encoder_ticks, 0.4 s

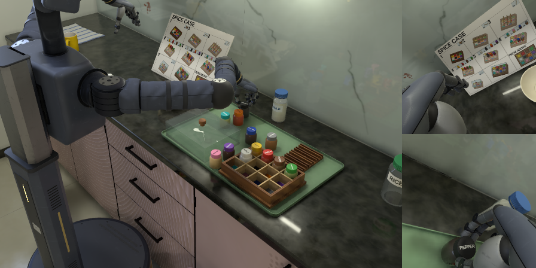R joints 88 49 -98 86 53 -68 76, 657 -329 68, 0 0 -100, 87 -49 0, 28, tips 15 23 124, 24 66 126, 7 67 125, -10 40 63, -21 39 56. L joints 107 44 -70 116 80 -101 69, 480 149 333, 0 0 -100, -100 0 0, 96, tips 15 12 123, 21 -106 124, 4 -106 125, -13 -107 122, -28 -104 102. Torso joints 634. Base. Camera -621 -1148 960, 63 52 -57, 64 -77 0
3053,2601,932,3022,2656,1271,2916,28,15,23,124,24,66,126,7,67,125,-10,40,63,-21,39,56,3268,2549,1251,3372,2957,894,2831,96,15,12,123,21,-106,124,4,-106,125,-13,-107,122,-28,-104,102,634,0,0,2048

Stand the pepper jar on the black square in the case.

3130,2616,945,3042,2713,1208,2875,13,17,42,120,23,55,123,6,60,123,-10,40,58,-21,40,53,3271,2547,1252,3369,2959,892,2830,96,15,12,123,21,-106,124,4,-106,125,-13,-107,122,-28,-104,102,632,0,0,2048
